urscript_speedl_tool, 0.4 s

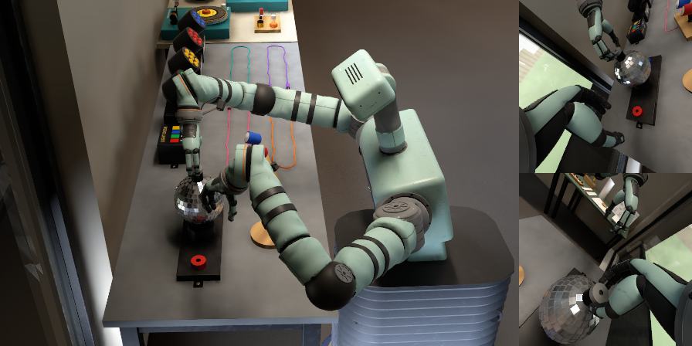R -173 910 1327, 3 100 1, -6 1 -100, 34, tips 12 16 104, 20 62 105, 5 62 105. L -100 895 1128, 0 100 0, 79 0 -61, 44, tips 13 -11 104, 20 -67 106, 5 -68 105. Base. Camera 1149, -1 57 82, 100 1 0

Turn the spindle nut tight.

speedl(in_tool([-0.001, 0.003, 0.001, -0.01, -0.01, -0.88]), a=5) # right
rq_move(148) # right
set_thumb([0.000, 0.000, 0.000]) # right
set_index([0.000, 0.000, 0.000]) # right
set_middle([0.000, 0.000, 0.000]) # right
speedl(in_tool([-0.002, 0.002, 0.001, 0.00, 0.00, 0.00]), a=5) # left
rq_move(115) # left
set_thumb([0.000, 0.000, 0.000]) # left
set_index([0.000, 0.000, 0.000]) # left
set_middle([0.000, 0.000, 0.000]) # left
set_base([0.000, 0.000, 0.000])
